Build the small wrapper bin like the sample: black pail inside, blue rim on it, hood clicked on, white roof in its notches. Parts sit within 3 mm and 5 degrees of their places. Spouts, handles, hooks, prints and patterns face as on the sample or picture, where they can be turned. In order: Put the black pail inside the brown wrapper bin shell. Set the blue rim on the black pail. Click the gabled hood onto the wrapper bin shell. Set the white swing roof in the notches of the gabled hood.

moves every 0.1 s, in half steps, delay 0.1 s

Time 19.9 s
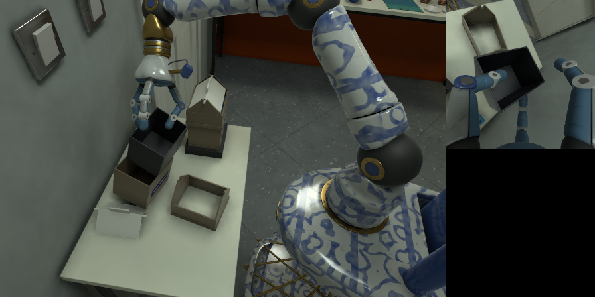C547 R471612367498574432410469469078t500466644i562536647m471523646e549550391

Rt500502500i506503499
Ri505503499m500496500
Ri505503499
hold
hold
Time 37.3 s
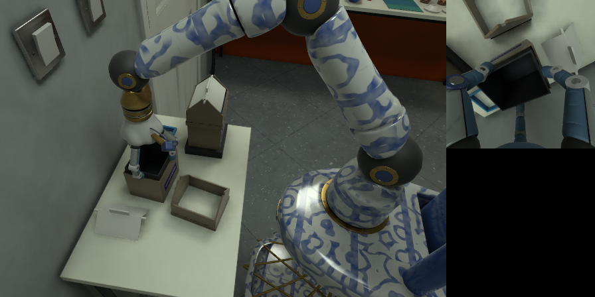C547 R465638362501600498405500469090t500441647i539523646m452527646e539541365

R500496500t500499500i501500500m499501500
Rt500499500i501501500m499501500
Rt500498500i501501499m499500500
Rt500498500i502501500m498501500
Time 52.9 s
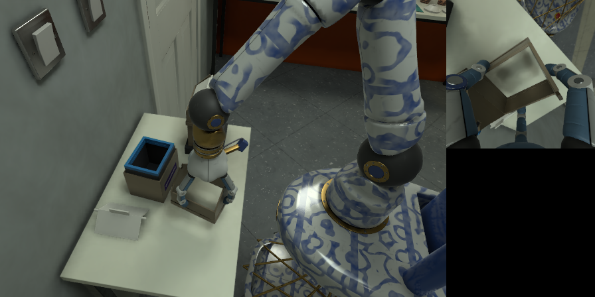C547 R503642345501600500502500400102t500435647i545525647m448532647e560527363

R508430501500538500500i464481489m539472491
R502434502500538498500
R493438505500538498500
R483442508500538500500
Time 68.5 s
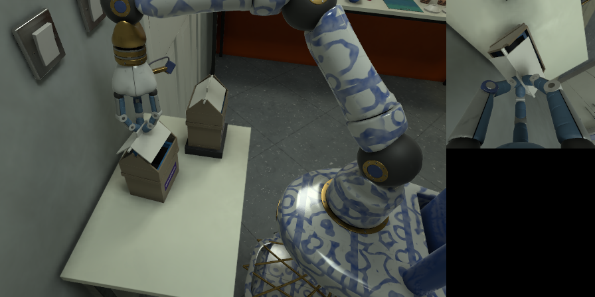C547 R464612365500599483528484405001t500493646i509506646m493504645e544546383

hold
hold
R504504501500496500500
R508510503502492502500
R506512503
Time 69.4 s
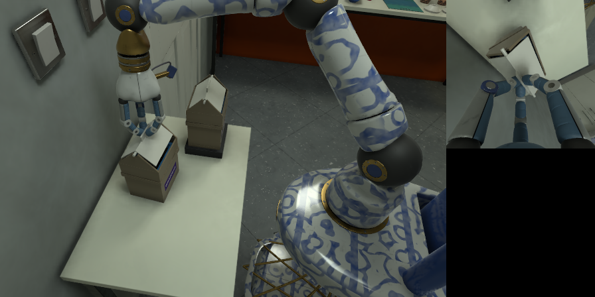C547 R465615365500599484532485407001t500493646i510506646m493504645e545546384

R500510500
R500506500t501509496i486488490
hold
hold
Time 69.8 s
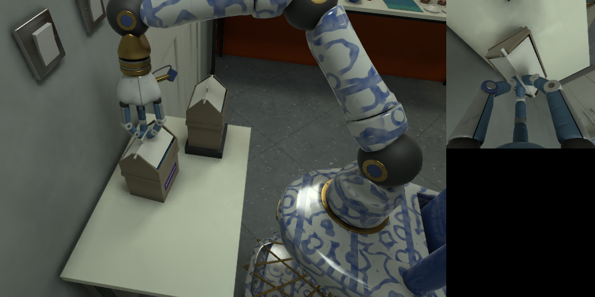C547 R465617365500599484532485407001t500493646i510506646m493504645e545547384

Rt500504498i493494496m505500498
Rt500499500i500499500m500499500
Ri501500500m499500500
Rt500498500i501500500m499501500
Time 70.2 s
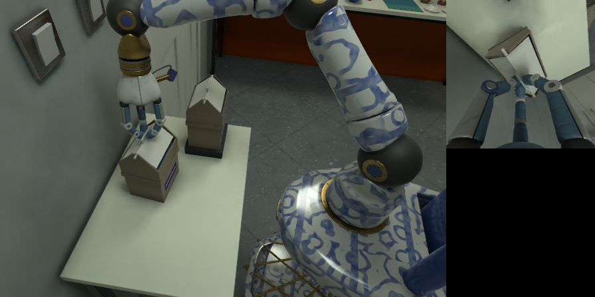C547 R465617365500599484532485407003t500492646i511507647m492504646e545547384

Rt500498499i502501499m498502499
Rt500497500m498502500
Rt500492500i505502499m494504500
Ri504502500m495504501
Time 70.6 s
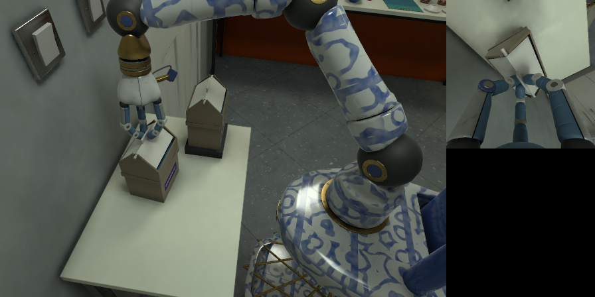C547 R465617365500599484532485407008t500489646i512508646m490505645e545547384

Ri502501500
Rt500499501i500500501m498501501
hold
hold
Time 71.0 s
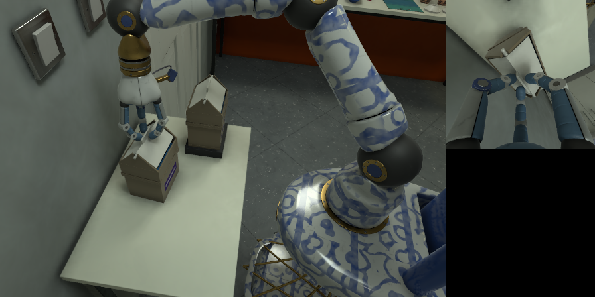C547 R465617365500599484532485407018t500483646i515509647m486508646e545547384

hold
hold
R500478500t500496500i503502500m497502501
R502456500t500491500i508504500m492505501
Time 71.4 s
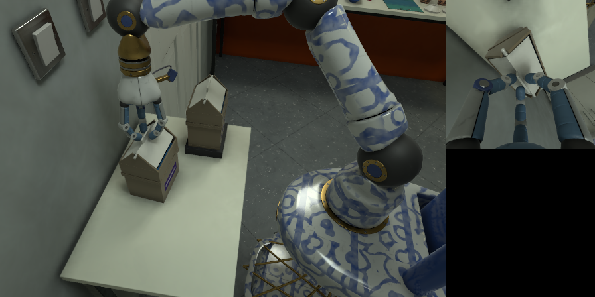C547 R465617366500599484532485407018t500483647i515509647m485508646e545547384

R508442497501500506500t500486500i512507500m487507500
R516438496502500512500t500483500i515508500m485509500
R520446497505500524500t500482500i516509500m484509500
R518460498506500531500t500483500i516509500m484509500e582448495
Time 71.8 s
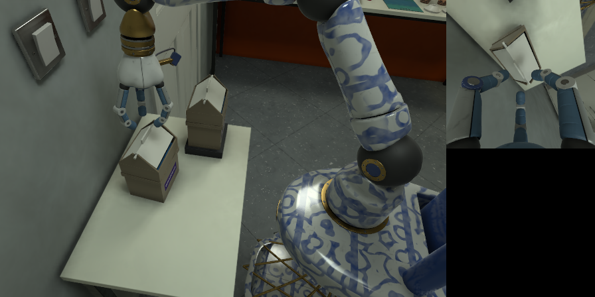C547 R467604365493599485533488406050t500466647i528516647m472516647e550541382

R520468497507500535500e587452490
R518472498507500537500
R518474496507500537500
R518474496507500535500
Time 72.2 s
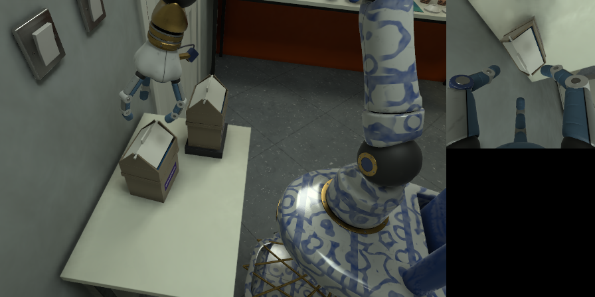C547 R470598365467594491534503406079t500453647i541523647m459523647e569530379

R516476498506500531500
R516478498503500526500
R512482498502500518500
R508486499502500512500
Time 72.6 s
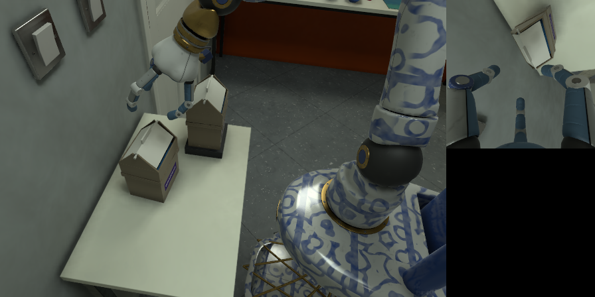C547 R473592364447585495532514406079t500452647i541524647m459524647e584524372

R504492499
hold
R500500500
hold
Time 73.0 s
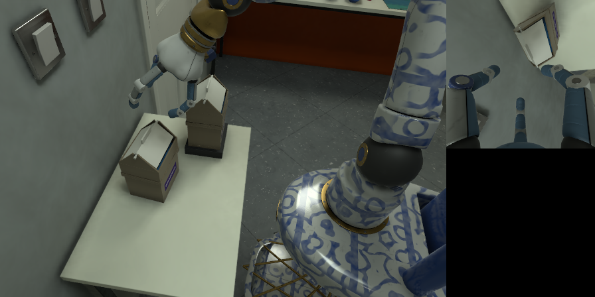C547 R473591364444583495532516407079t500452647i541524647m459524647e588523371

hold
hold
hold
hold
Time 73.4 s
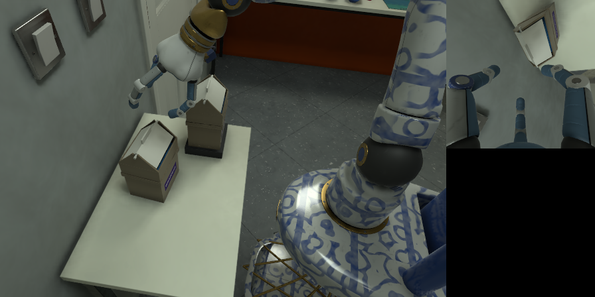C547 R473591364444583495532516407079t500452647i541524647m459524647e588523371

hold
hold
hold
hold
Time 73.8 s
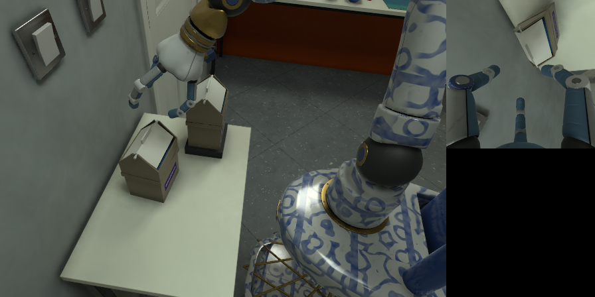C547 R473591364444583495532516407079t500452647i541524647m459524647e588523371

done
